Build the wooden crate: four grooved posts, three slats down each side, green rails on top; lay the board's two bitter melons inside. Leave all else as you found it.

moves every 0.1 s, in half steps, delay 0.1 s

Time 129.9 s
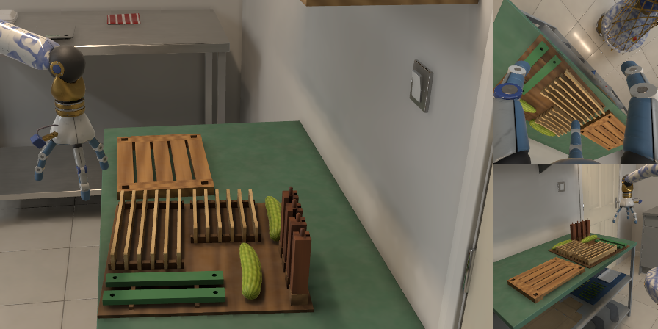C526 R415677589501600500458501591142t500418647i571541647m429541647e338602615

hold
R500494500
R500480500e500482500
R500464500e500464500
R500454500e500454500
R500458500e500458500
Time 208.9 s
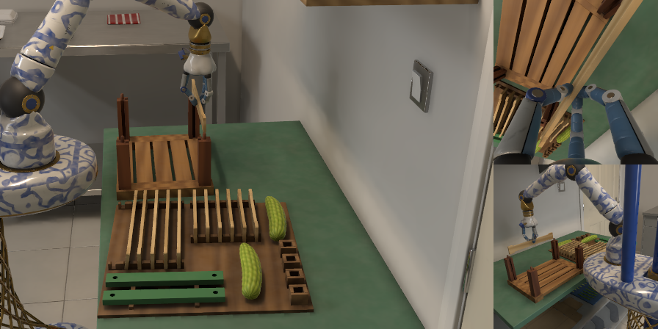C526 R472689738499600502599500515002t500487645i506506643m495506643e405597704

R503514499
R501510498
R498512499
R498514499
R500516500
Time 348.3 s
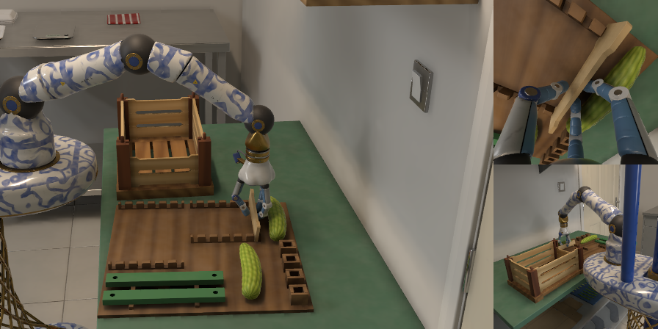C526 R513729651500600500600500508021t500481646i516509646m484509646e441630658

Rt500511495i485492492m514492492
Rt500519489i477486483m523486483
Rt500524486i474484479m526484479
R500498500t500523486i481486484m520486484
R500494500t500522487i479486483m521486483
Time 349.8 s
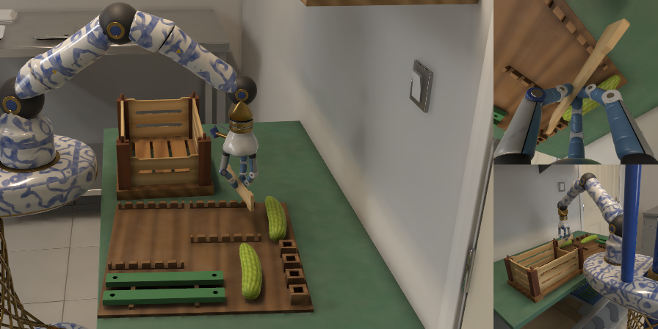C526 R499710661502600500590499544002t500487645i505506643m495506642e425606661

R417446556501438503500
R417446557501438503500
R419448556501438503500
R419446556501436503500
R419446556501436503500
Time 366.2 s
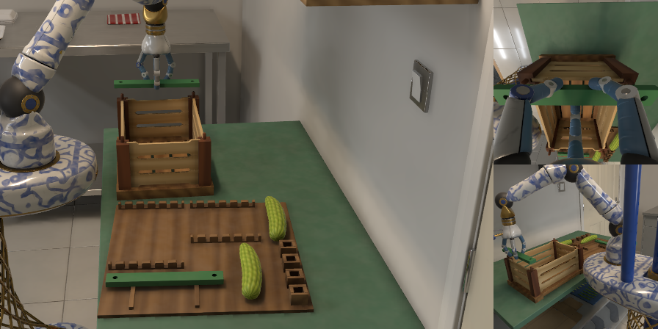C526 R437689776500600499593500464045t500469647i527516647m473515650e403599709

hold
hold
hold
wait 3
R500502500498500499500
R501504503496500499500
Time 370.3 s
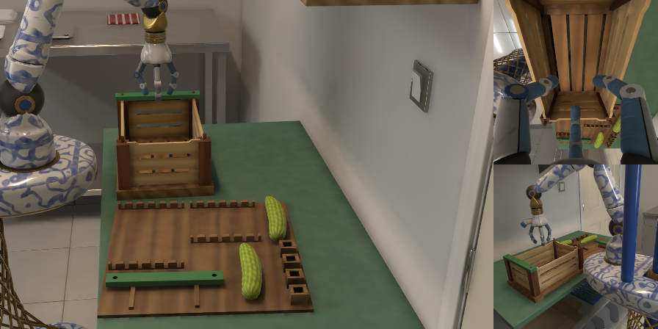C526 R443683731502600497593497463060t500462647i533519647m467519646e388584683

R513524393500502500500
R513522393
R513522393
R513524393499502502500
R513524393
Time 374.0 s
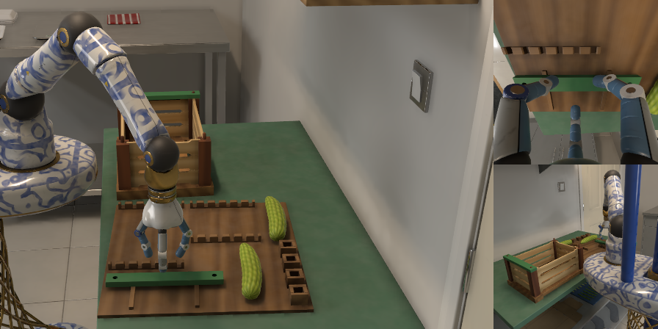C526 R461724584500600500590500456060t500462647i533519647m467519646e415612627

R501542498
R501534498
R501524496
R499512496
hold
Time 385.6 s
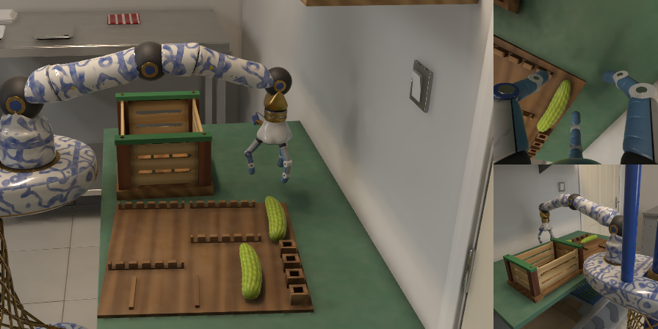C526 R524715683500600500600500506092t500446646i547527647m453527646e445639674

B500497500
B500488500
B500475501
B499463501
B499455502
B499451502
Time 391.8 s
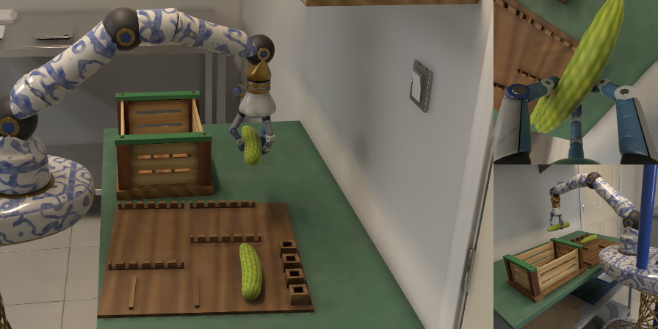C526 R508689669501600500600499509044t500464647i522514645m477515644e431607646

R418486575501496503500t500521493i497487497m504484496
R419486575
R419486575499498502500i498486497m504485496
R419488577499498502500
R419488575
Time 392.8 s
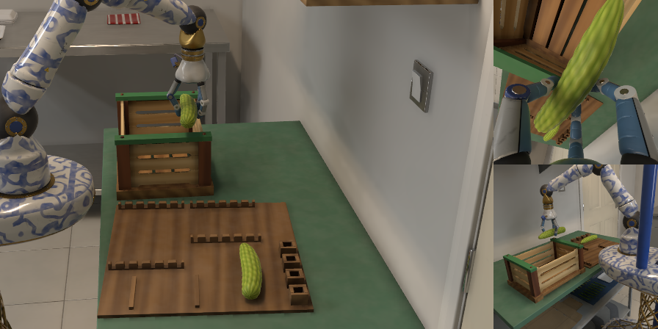C526 R467683707501600500599499513044t500464647i522514645m476514645e410593658

R423488572
R426488569500498500500
R432492562500498500500
R441496555
R452510546499498502500
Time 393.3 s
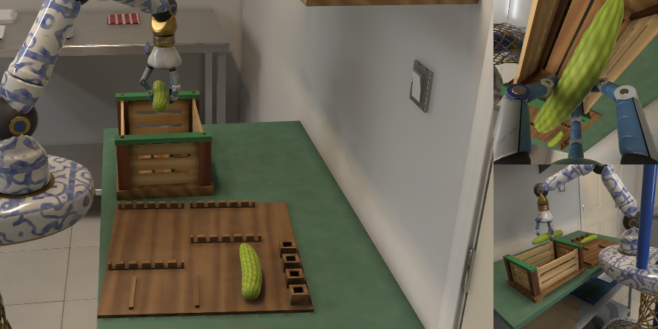C526 R446680728500600500599500515044t500464647i522514645m476514645e403592665

R461528536
R473542527502498501500
R486542512
R495532503
R498514499
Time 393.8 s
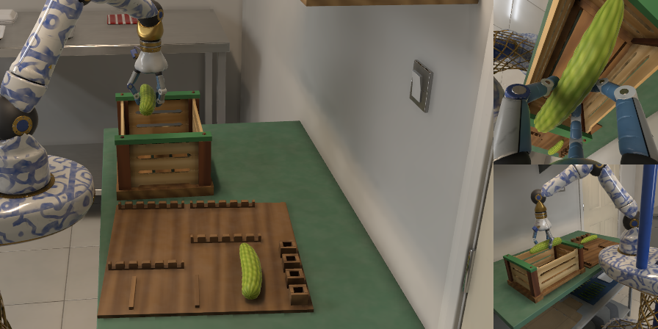C526 R438689735500600500599500516044t500464647i522514645m476514645e404594670

hold
hold
hold
R498518506
R495538509
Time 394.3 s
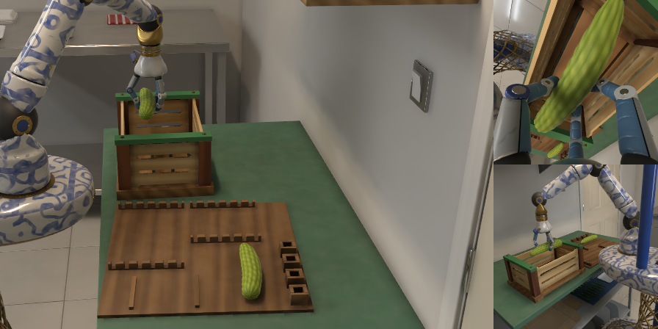C526 R438690735500600500599500516044t500464647i522514645m476514645e404595670

R496558507501502498500t500522492i499487497
R497568503503502499500
R497578501
R500582500
R501584498
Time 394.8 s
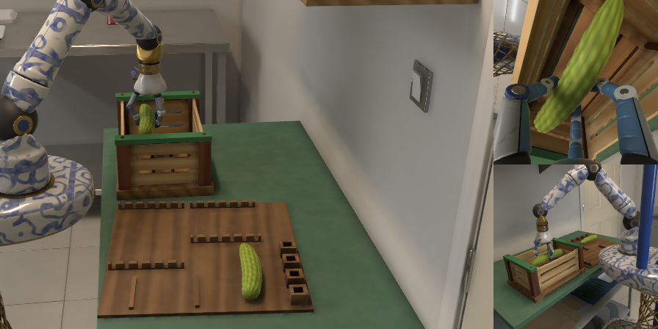C526 R437708737500600501599500515044t500463647i522514645m477514645e409601677

R501580498
R500564500
R498550499
R498532499
R501520498
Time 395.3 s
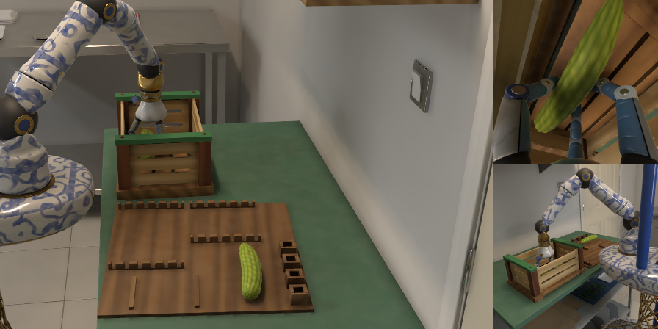C526 R437726737500600501599500515044t500463647i522513645m477514645e413608683

R500514500
R500512500
R500508500
hold
hold
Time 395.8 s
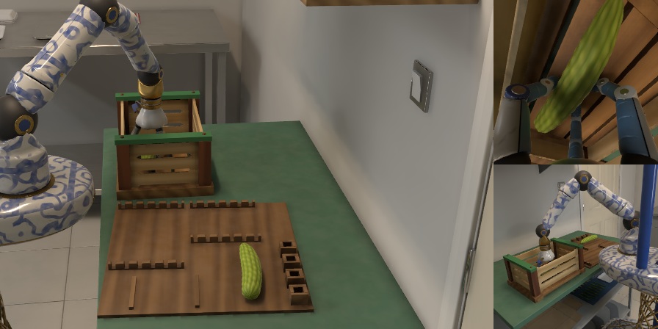C526 R437730737500600501599499515044t500464647i522514645m477514645e414610684

Rt500517495i497494499m505493498
Rt500506499i500497500m501496500
Rt500499500i501500500m499500500
Rt500498500
Rt500498500i502500500m498500500
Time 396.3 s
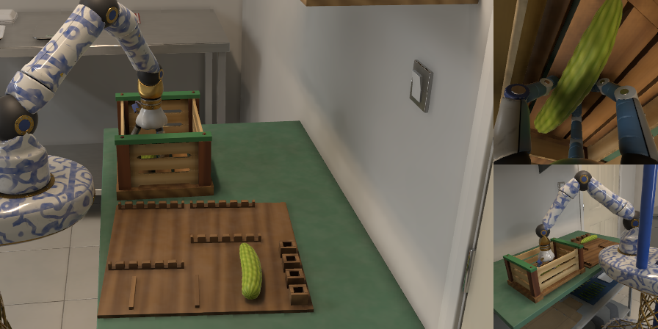C526 R438729737500600501599499515047t500461647i523515645m476516645e414610684

Rt500499500i503501500m497500500
Rt500495499i508504500m492503500
Rt500490499i514507501m486507501
Rt500493499m488506501
Rt500498500m492504501
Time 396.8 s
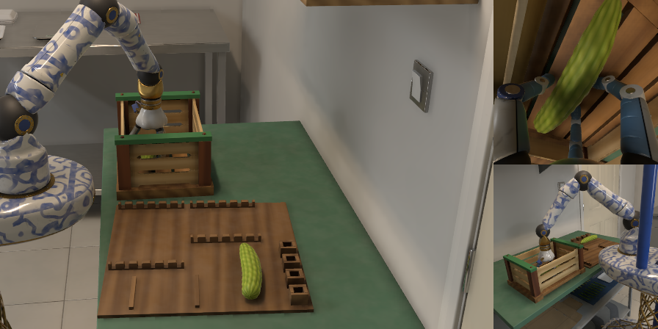C526 R437730737500600501599499515070t500452646i535520646m465521646e414610684

Rt500503501
Ri502501501
Ri502501500
R503500499
R503498499
R502488501
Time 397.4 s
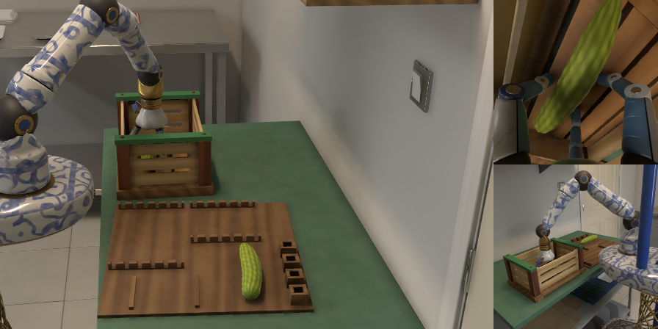C526 R438730737500600501599499515073t500455647i539523646m462522646e414610684

R500478500
R500472500
R500470500
R500468500
R501468498
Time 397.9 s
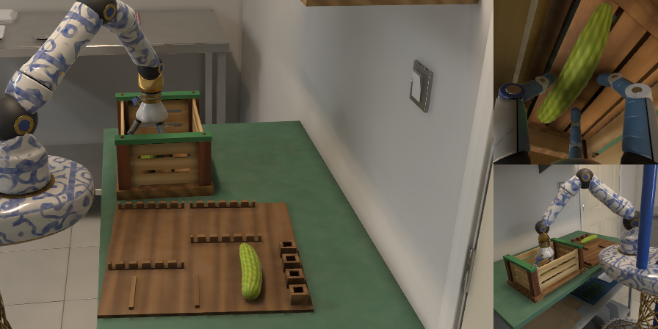C526 R438723737501600501599499515073t500455647i539523646m462522646e412606681

R501480498e501494490
R500494500
hold
hold
R500478500t500497499i502501500m497502500
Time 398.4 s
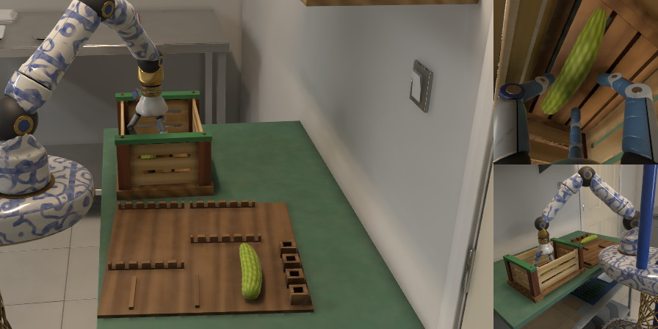C526 R438720737500600501599499515073t500455647i539523646m462522646e412605680

R500452500t500492499i507504500m492504500
R501426498t500491499i507504500m492505500
R504410495t500494500
R509402486
R515402471
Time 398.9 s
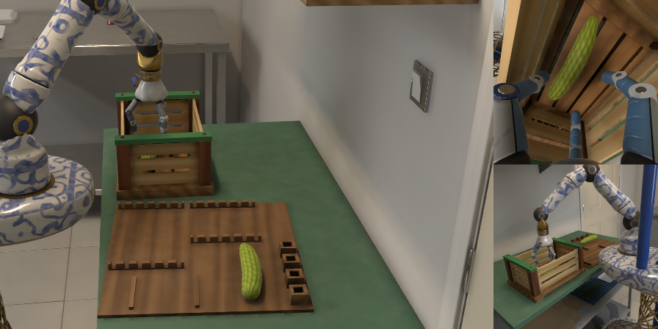C526 R438703736501600501599499515090t500447646i546527646m454527646e406597672

R526414450
R536430432
R544456415497502501500
R549478406
R552494403497502501500
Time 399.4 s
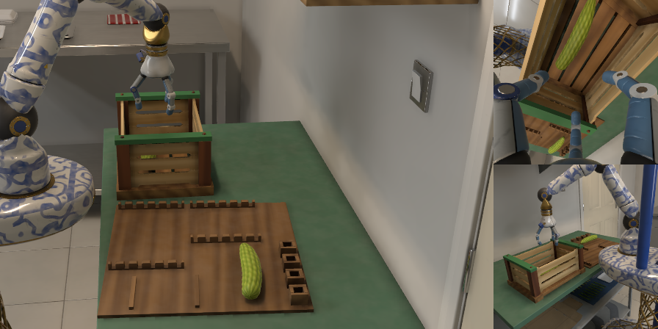C526 R447685719501600501599499514091t500446646i546527646m454527646e401589659

R552504403
R550508403500502500500
R550508403500502500500
R550508401
R552510403498502499500
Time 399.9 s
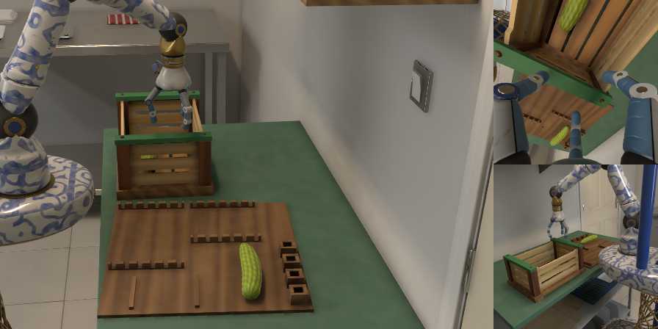C526 R460686693500600501599500513091t500446646i546527646m453527646e402587649

R549508404498504499500
R550508403
R550508403
R550508403500502500500
R550508403
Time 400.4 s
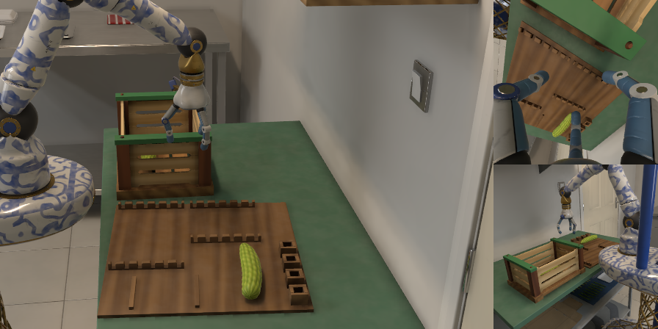C526 R474688667500600501599500511091t500446646i546527646m453527646e407588642

R550510403498502499500
R552508403498502499500
R552508403
R550508403
R550510403498502499500e536526459
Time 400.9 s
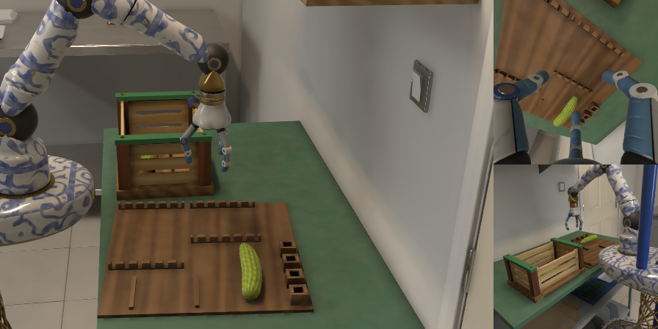C526 R487691640500600501600500510091t500446646i546527646m453527646e416594634

R550510403
R550508403499502497500
R549508404501504498500
R549510406
R547514410
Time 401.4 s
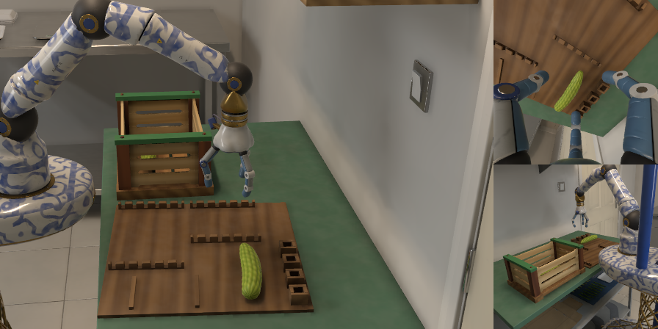C526 R500693614499600501600501507091t500446646i546527646m453527646e427604622

R544520415
R539538424499502497500
R533554435
R523568453
R515574471
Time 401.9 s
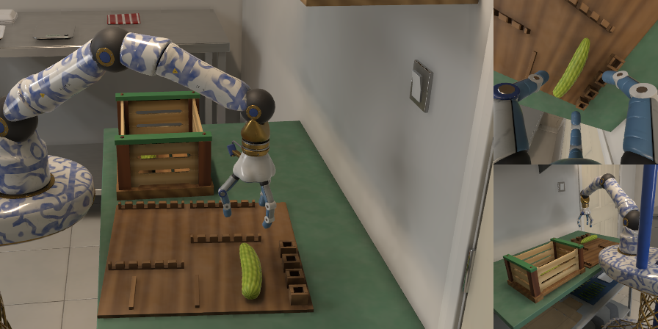C526 R510701595500600501600500507091t500446646i546527646m453527646e435616614

R508562488
R501548496
R500526500
hold
R500498500
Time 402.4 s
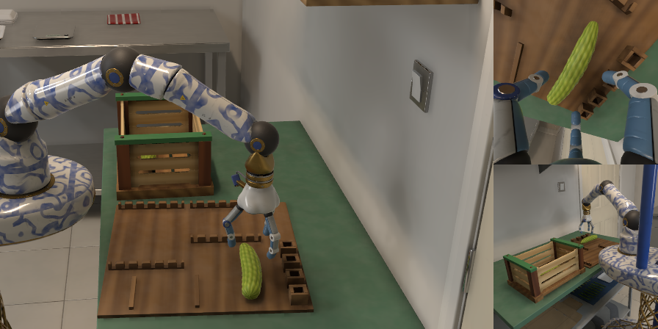C526 R512715591500600500600500507091t500446646i546527646m453527646e439624611

hold
hold
hold
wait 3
R501520496
R502538494
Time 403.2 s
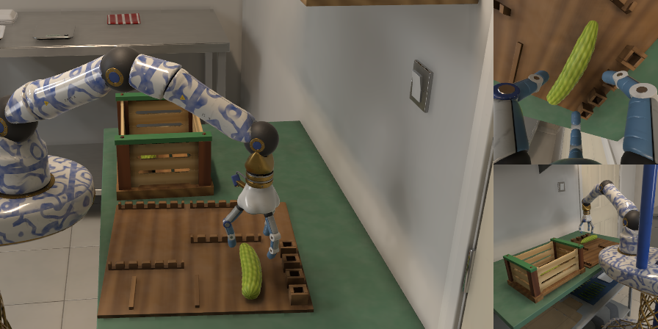C526 R512717591500600500600500507091t500446646i546527646m453527646e440625611

R502548494
R501548496498500499500
R501548498
R500546500
R497536501
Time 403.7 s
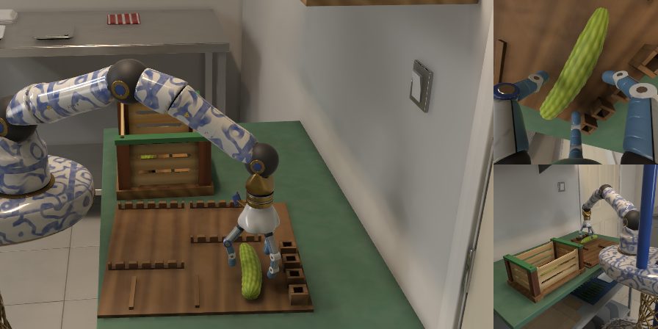C526 R513730590500600500600500507091t500446646i546527646m453527646e443632610

R496524501
R498512499
hold
R500500500
hold
Rt500503500i497498500m503498500
Rt500509500i492495500m508495500
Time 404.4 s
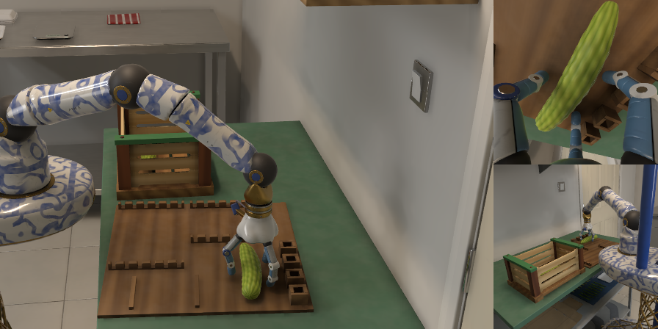C526 R512733590500600499600500507091t500446646i546527646m453527646e443633610

Rt500512500i489494500m511493500
Rt500512500i489494500m511494500
Rt500512500i490494500m510494500
Rt500512500i490494500m510494500
Rt500505500i490494500m510494500
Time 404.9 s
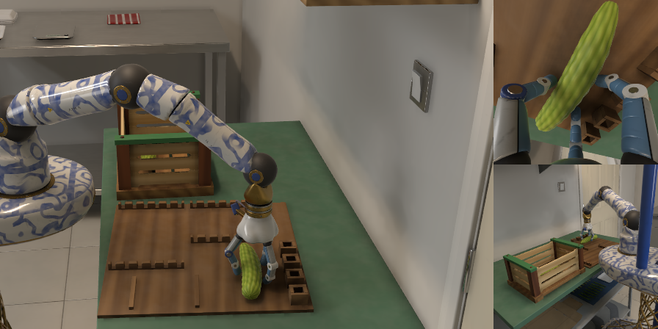C526 R512733590500600499600500507059t500463647i532519646m467519646e443633610

Rt500501500i496498500m500499500
R500500500t500508498i495496498m506495498
Rt500516495i489492495m512491495
R500496500t500520493i484488492m518487492
R500478500
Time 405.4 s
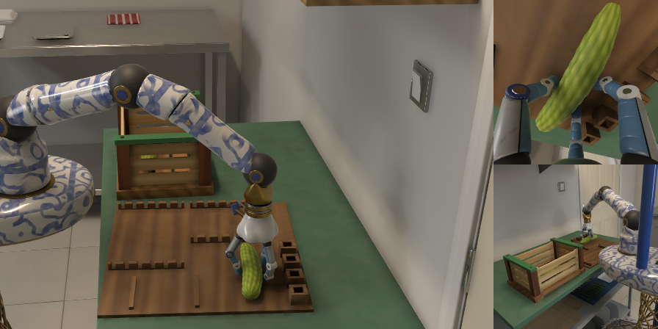C526 R512733590500600500600500507049t500464647i526517646m473517646e443633610

R499456502t500521493i486486493m513487494
R496438507500496500500t500519494i490487495m510486495
R492428518500488500500i491487495
R485434535500476500500i492486496m509485495
R477446552500466500500
